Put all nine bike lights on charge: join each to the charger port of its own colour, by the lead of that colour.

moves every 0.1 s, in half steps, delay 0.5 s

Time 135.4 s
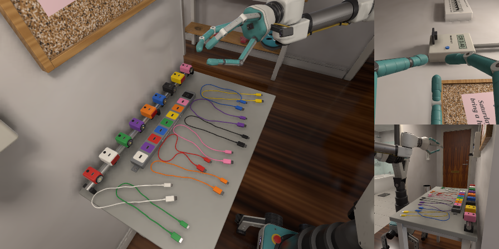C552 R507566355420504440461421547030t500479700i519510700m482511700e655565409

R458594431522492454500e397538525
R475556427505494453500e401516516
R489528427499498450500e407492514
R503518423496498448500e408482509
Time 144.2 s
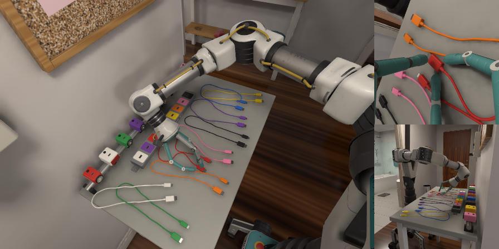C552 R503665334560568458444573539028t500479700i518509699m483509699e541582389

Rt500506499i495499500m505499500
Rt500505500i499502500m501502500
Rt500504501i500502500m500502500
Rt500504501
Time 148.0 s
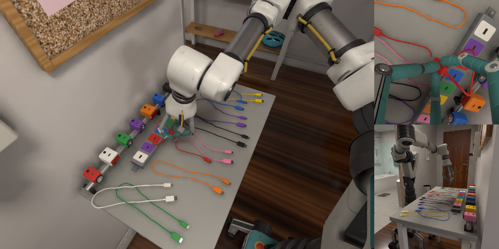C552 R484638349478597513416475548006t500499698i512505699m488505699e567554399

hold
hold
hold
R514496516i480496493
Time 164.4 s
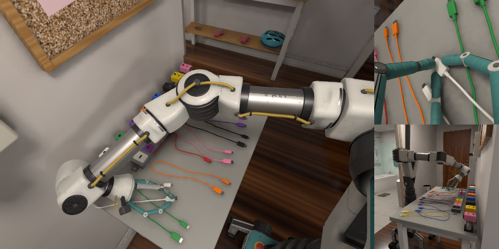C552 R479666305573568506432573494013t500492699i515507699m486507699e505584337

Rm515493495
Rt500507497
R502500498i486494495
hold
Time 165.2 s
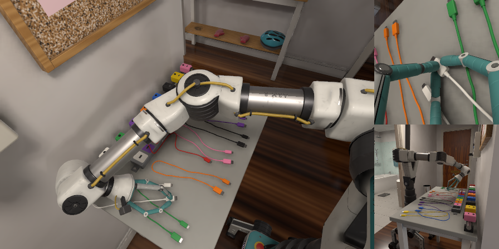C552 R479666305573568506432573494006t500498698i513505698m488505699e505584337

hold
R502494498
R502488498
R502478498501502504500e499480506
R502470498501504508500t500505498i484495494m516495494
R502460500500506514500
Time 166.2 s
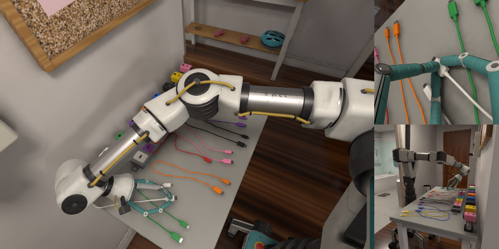C552 R479665305572569506432573494006t500499697i513505699m488505698e505583337

R505440509502518540500e554416577
R506438511502518542500t500504499
R504440516502520542500m517495494
R503442518504518542500i483496494
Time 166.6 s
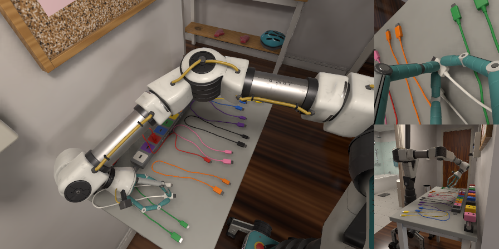C552 R479658305565576503424565497006t500499697i513506698m488505698e508574346

R501446522504520542500
R500450526506518542500m517496494
R496456531508518541500
R495464535510518539500
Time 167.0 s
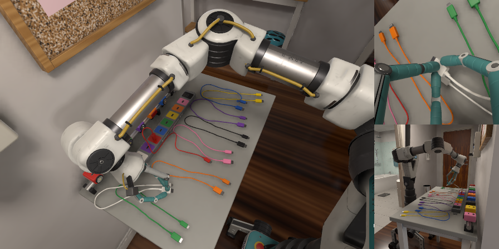C552 R478649307545589498411546505006t500499697i513506698m488506698e517559360

R492474540510518539500t500503499e565464541
R490486542510518541500
R488498544512518541500
R486510542514518540500
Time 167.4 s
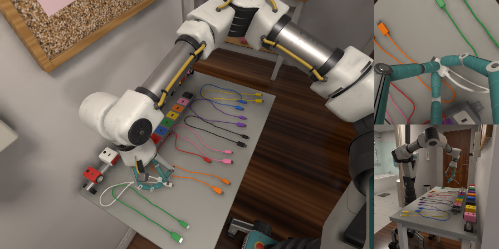C552 R477641311521598496404522516006t500499697i513506699m488506698e529548372

R484518541516518540500
R485526535516518540500
R484528531516518538500
R486530526515516536500t500502499i482496493e504524516
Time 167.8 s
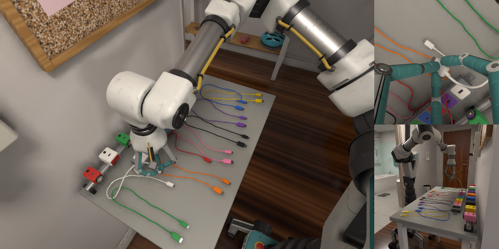C552 R474636318497600501404497527006t500499697i513506699m488506698e540541379

R485528522515514532500
R486524518514512526500
R490518512511508521500i483496494
R493510505508506513500
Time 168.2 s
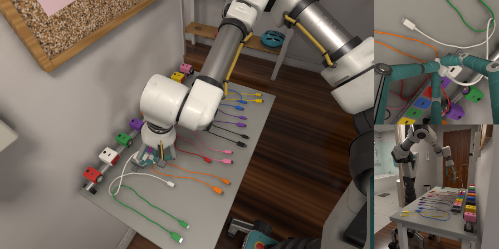C552 R469639327474596511411472536006t500499697i513506699m488506698e546541384

hold
hold
hold
R500514500502500502500
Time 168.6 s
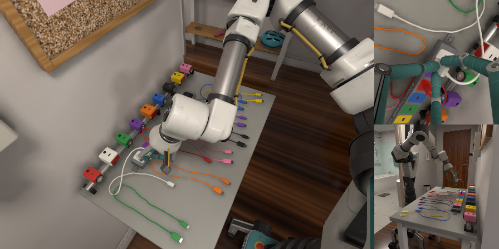C552 R466643332458588521422453540006t500498697i513506698m488506698e546545385

R496532503503500506500
R494552503508500515500
R490562503511500523500t500502500e479580511
R492566501514498524500e480606513
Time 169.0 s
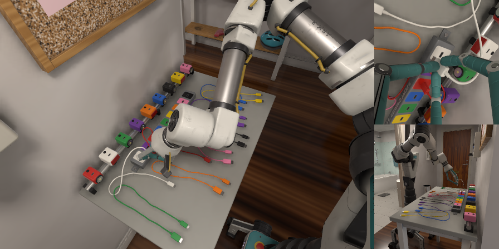C552 R464645333453585525426447541006t500498697i513506698m488506698e544548385

R492560501514498524500m518496493e488614516
R494548503511500517500e494598511
R494536503506500511500e504572512
R492520501
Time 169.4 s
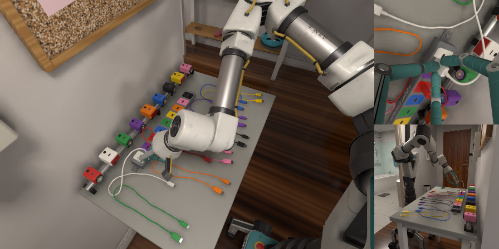C552 R463649334451583527428444540006t500498697i513506698m488506698e542552386

R490510501
R492502501
hold
Ri482497493
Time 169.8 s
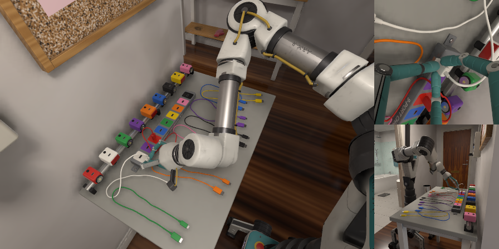C552 R461659335440574532435432535006t500498698i513506698m488506698e539569387

hold
hold
R496496501t500501499i491498497m509498497
R494492503t500499500i500500501m501500500
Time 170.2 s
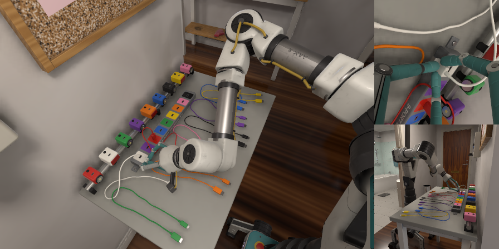C552 R460662336439572533437430534006t500498698i513506698m488506698e539574388

R492490503i501500500m499500500
R492490503t500499500i501501500m499502500
R490488503500500498500t500499500i501502500m499502500
R488488504497500494500t500499500i502502500m498502500
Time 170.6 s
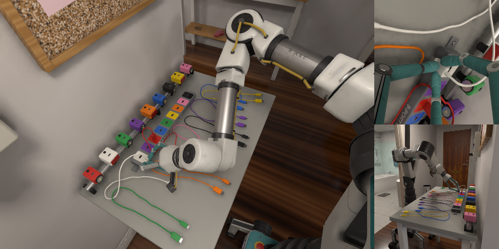C552 R460662336439572533437431534007t500498698i513506698m488506698e539574388

R485488506494500487500t500500499i502502500m497502500
R483490509489500479500m499501500
R481490511486500474500i499500500m501500500
R479490511484502474500t500506499i497499500m503499500
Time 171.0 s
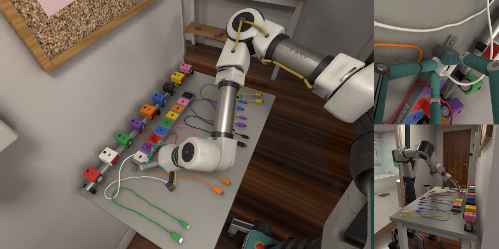C552 R459661336439572533437431534012t500494699i515506699m486506699e539574388

R483492509489502481500t500499500i497500501m503499501e504474499
Ri497499501m503499501e499482496
R492498503499500496500i496499500m504499500
R496500501t500502499i495498500m505498500
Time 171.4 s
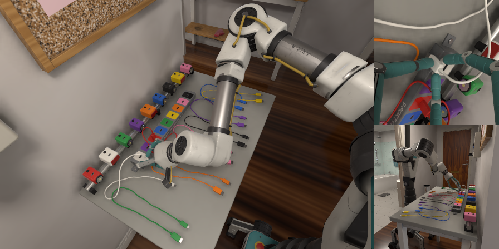C552 R458660337444577530432436537020t500488699i517508699m484508699e540570388

Ri496498500m504498500
Rt500502499i496497500m504497500
Rt500502500i496497500m504497500
Rt500501500i496497500m504497500
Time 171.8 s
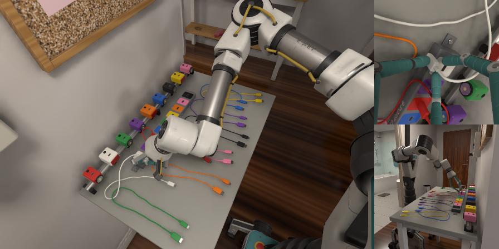C552 R457660338454586525425448541020t500482700i514508700m487507700e541565388

Ri496498500m504498500
Rt500509497i492496496m508496496
Rt500510497i491496496m509496496
hold
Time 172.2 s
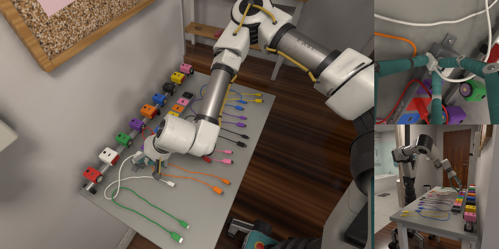C552 R456660338455586525425449541013t500480700i508505699m492504700e541565388

hold
hold
R500498498
R502498498
R505490495498500498500
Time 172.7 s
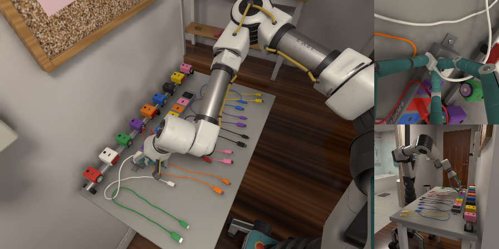C552 R456660338455586525425449541007t500480700i505502699m496501699e541565388

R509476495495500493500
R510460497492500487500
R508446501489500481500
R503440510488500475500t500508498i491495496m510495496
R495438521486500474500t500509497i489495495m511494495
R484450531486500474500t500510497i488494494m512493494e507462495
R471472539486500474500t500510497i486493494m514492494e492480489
